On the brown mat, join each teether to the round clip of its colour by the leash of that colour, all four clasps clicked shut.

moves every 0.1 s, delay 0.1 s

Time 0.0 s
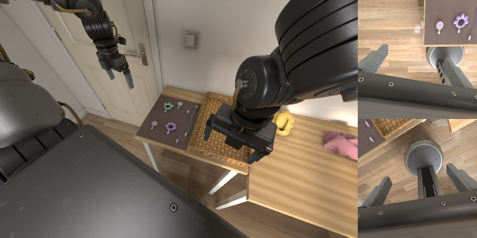C552 R534584291500600500584500446110e591499274 L438593373500600500584500446110e394504333

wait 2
L500500500500500499500
L499500501500499498500
L498501501501499496500
L498501502501499495500e489506494
L498502502501498493500
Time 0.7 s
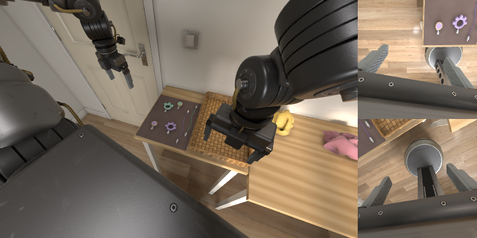C552 R534585291500600500584500446110e591499275 L437593374504600501585497447110e391506332

L498503503501498492500e485510492
L499504503501498491500
L500504505501498489500e481517491
L501506505501498487500e478522490
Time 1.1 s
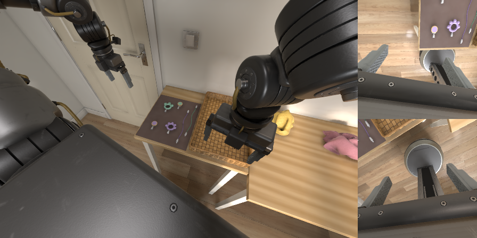C552 R534584291500600500584500446110e591499275 L437594375515599502585489449110e384511329

L504508506502499486500e478525490
L508509506502499485500e479530492
L512510507502499484500e480536494
L516511508502500483500
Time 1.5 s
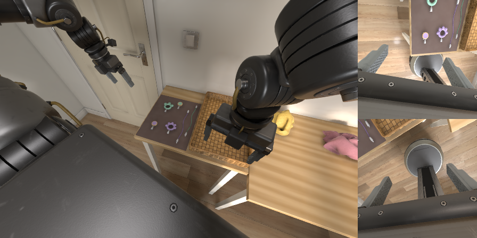C552 R534584291500600500584500446110e591499275 L439597377533594505582473450110e376522325

L522512508503501483500
L529512509503502483500e491544503
L536512510503503482500e495549507
L544512510502504482500e502550513
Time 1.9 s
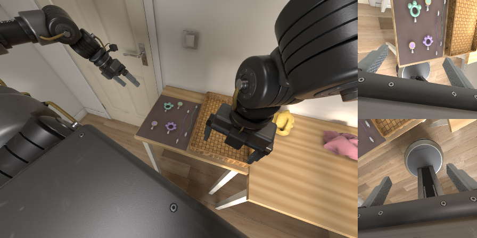C552 R534584291500600500584500446110e591499275 L448602381554584507573457447110e372540326

L551509510503505482500e508549517
L558506508503507483500e516548521
L567500507504509483500e524542526
L574494505505510484500e532535532
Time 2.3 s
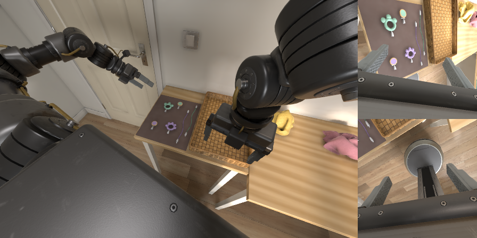C552 R534585291500600500584500446110e591499275 L468606384573568505557443440110e378558334

L580491501504511486500e539529534
L582489495502511488500e545522536
L586488487500512491500e552515537
L586490477497512496500e560509538
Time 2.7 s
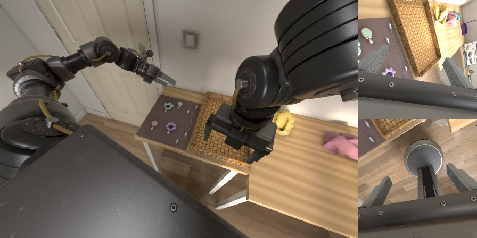C552 R534584291500600500584500446110e591499274 L499602384584554495536437431110e395568348

L586492467495512501500e567501537
L584495459494512506500e573491535
L576498455494510511500e575482530
L566500454496509515500e576474524
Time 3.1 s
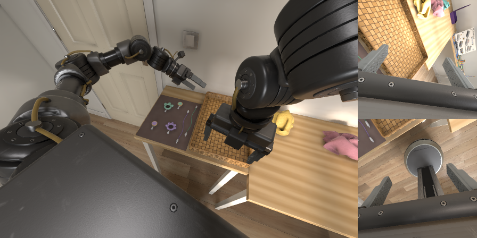C552 R534585291500600500584500446110e591499274 L532600371580555477526433430110e423566362

L556500455499507517500e573464517
L546501459503505518500e570458511
L537501464506504519500e567456504
L529502471508502518500e562456497
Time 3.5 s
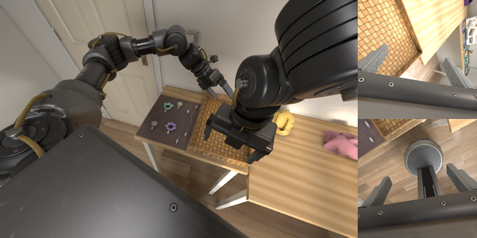C552 R534584291500600500584500446110e591499274 L553600355563572471535440428110e451550367

L522501479511500517500e557453491
L517499486513499516500e551453487
L512498491514498515500e547456483
L509497496514497513500e542458480
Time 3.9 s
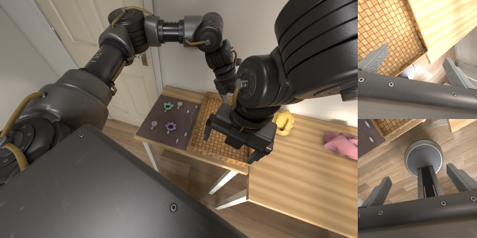C552 R534584291500600500584500446110e591499275 L562601347545588482546460421110e472533363

L506496501514496511500e536462479
L504494505514495510500e530466479
L502493506513495508500e526470479
L502492506512496506500e522475481
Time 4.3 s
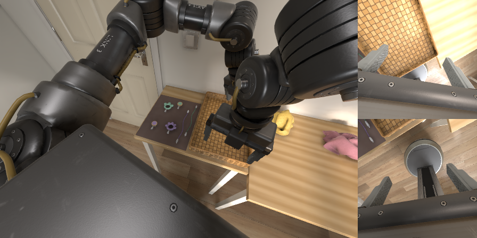C552 R534584291500600500584500446110e591499275 L564599348531595502555483418110e484519355

L501493506510497505500e517479483
L501493506508497504500e513484486
L500495505506498503500e509489490
L500496503504498501500e505493494
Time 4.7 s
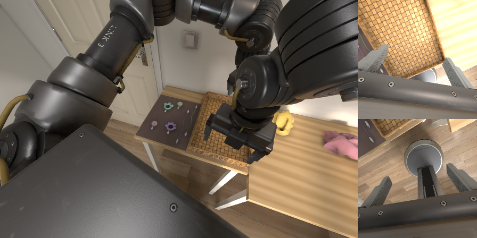C552 R534584291500600500584500446110e591499275 L565596350525596515559497420110e490512349

hold
L499500500501500500500
L500500500
hold
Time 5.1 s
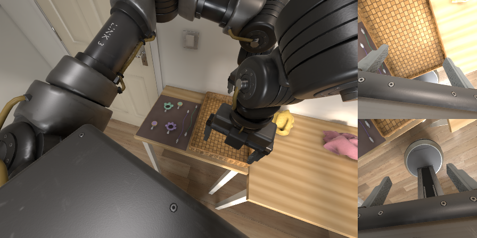C552 R534584291500600500584500446110e591499275 L565596351524595518560500420110e490512348

hold
B501500502
B503500510
B506500523
L499500502 B510500537
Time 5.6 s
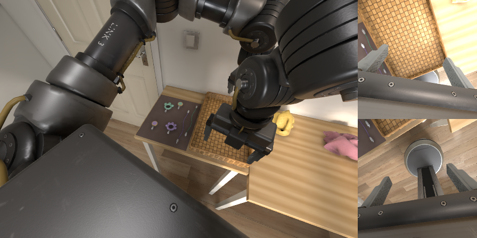C552 R533584292500600500584500446110e591499276 L565596351524595518560500420110e489512349

B515501549
L498500503 B518501560
R499500502 L498501502 B520501569
B521501574
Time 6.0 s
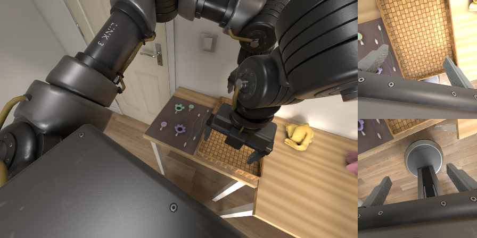C552 R533584291500600500584500446110e590499278 L565596351524595518560500420110e487512349

B523502579
B524502581
B523502578
B521502572
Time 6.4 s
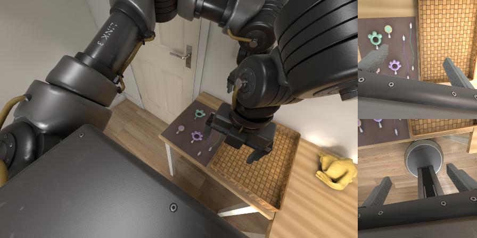C552 R533584292500600500584500446110e590499278 L564596351524595518560500420110e487512349

B519501566
B517501558
B514501548
R500500499 L501499499 B510501535
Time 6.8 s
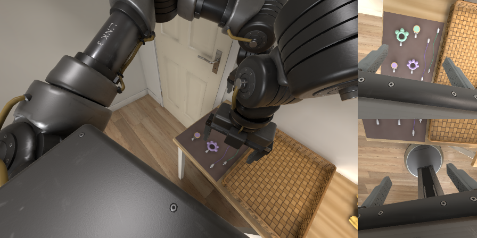C552 R533584291500600500584500446110e591499276 L564596351524595518560500420110e488512349

B506500521
R501500498
L502499497
hold
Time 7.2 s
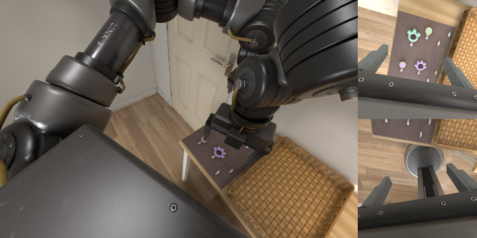C552 R533585291500600500584500446110e591499274 L565596351524595518560500420110e490512348

hold
hold
hold
R500502500 L500502500
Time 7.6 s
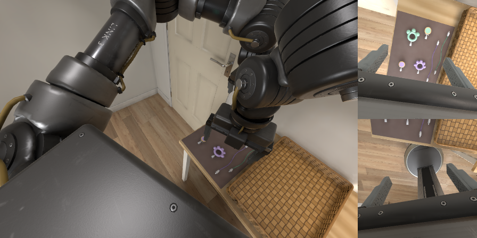C552 R534585291500600500584500446110e591499274 L565596351524595518560500420110e490512348

R500508499e500508500 L500508499e500508500
R500516499e500517500 L500516499e500517500
R500524500e500524500 L500524500e500524500
R500528501e500527502 L500528501e501527501
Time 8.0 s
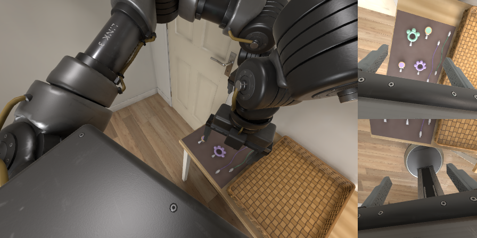C552 R533585291500600500584500446110e591501275 L565596351524595518560500420110e490513349

R500529500e500527502 L500529500e501527501
R500527499e500526502 L500527499e501526501
R500522499e500522500 L500522499e500522500
R500520500e500521499 L500520500e500521500
